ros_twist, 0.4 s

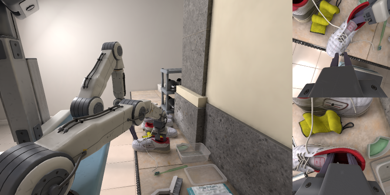R 638 384 35, 10 29 -95, 90 -43 -3, 39. L 476 398 93, 32 -8 -94, 38 -90 21, 16. Camera 461 -420 579, 11 96 -27, 99 -12 -3

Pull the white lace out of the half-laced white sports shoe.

right_twist: {linear: {x: 0.000, y: 0.000, z: 0.000}, angular: {x: 0.00, y: 0.00, z: 0.00}}
right_gripper: {position: 0.041}
left_twist: {linear: {x: 0.000, y: 0.003, z: 0.025}, angular: {x: 0.00, y: 0.00, z: 0.00}}
left_gripper: {position: 0.016}
